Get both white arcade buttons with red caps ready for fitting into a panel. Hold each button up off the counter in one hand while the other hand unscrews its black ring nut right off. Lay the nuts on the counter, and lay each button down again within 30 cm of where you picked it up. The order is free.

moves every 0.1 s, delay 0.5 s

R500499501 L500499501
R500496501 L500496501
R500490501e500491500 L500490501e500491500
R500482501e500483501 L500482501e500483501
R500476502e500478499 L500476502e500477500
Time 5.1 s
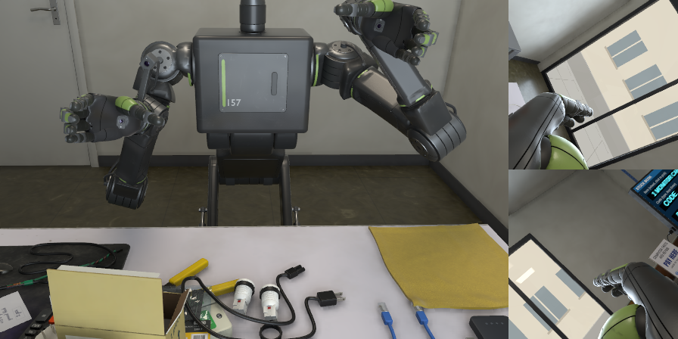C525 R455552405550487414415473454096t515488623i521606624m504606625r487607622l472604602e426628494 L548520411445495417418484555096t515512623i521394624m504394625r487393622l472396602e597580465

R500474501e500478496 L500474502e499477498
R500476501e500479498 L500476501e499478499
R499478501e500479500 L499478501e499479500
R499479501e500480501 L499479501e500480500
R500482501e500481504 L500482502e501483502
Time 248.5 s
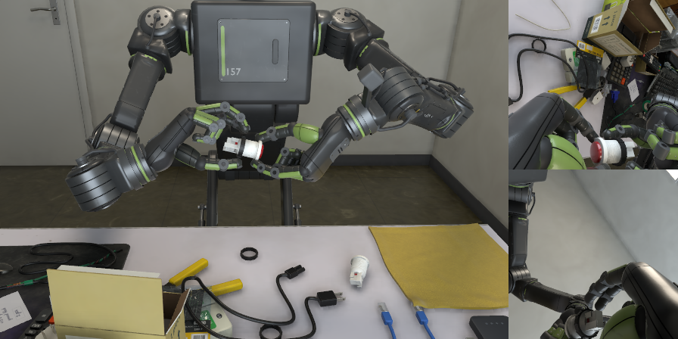C525 R498567415597523504521407529042t515518624i524576626m506575625r490542561l478540556e427596475 L508570414405516527510434575015t514475624i515434625m507455563r490457556l478458551e605572476

R501498501535509501500i500499500r500499501l501499501 L499499504464492501500
R499499501518505500500r500499501 L499500503481495501500
hold
R501499501501500500500r500499501
L501500500500500500500
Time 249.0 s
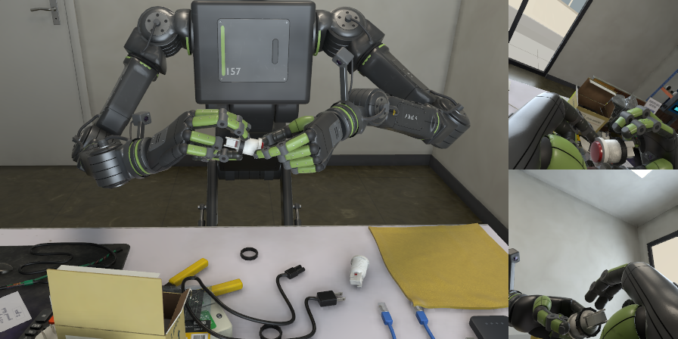C525 R498566415597522504520422440042t515518625i524576625m507576625r490542564l478540558e406595488 L508569415404526486491519598015t515475624i515434625m507455563r490457556l478458551e605590492

hold
Rt500506499i500496500m500496500
hold
Rt500506499i500496500m500496500
Rt500503500i500496500m500496500
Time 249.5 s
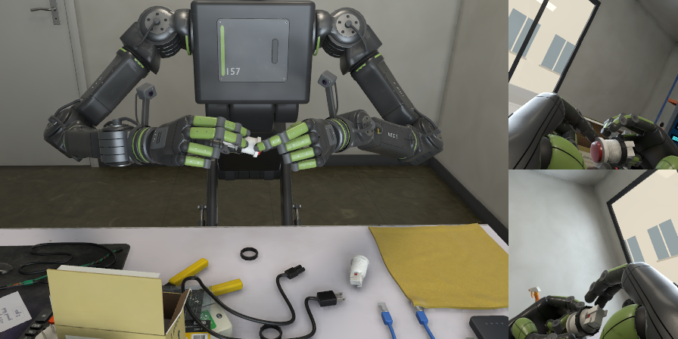C525 R498566415598522504516440422042t515518625i524575625m507576625r490541566l478539559e400590488 L507569415406521474485542589015t515475624i515434625m507455563r490457556l478458551e601596497

Rt500498500i500496500m500496500
Ri500496500m500496500
Ri500496500m500496500
Ri500496500m500501500
R501500501i500496500
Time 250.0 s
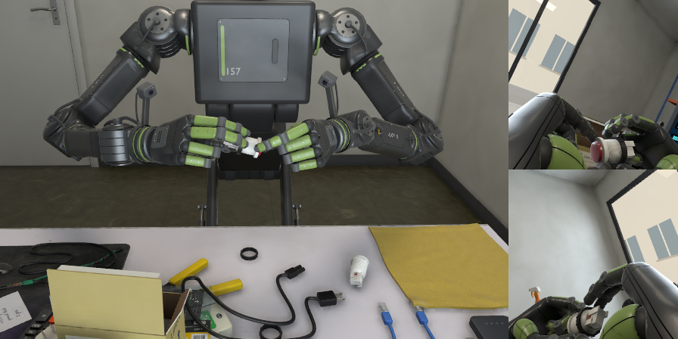C525 R498566416598522504516440422032t515524624i524570625m507571625r490540566l478539559e400590488 L507569415406521474485543589015t516475624i515434625m507455563r490457556l478458551e601596497

Rt500503500i499500500m500498500
Rt500505500i499500500r500500498l501500498
Rm500497500r500500497
Ri500497499m500496499r500500497l500500497
Rr500501497
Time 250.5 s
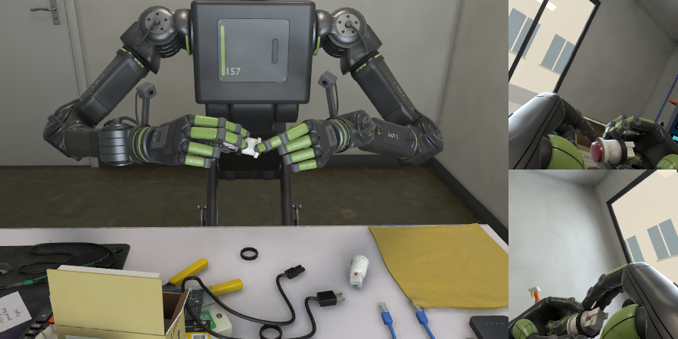C525 R498566415598522503516440422030t515521624i524565625m507568625r490540566l478539559e400590488 L507570415406522475486543589015t515475624i515434625m507455563r490457556l478458551e601596497

Rl500501498
Rt500504499
hold
R500499501499500500500
R498498501 L500498501501499500500
